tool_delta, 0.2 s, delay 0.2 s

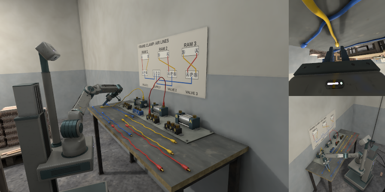R -430 390 1624, -72 70 3, -5 -1 -100, 24. Base. Camera 429, -1 20 98, 100 4 0

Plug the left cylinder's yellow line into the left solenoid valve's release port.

R501501530499500499500 B500500500
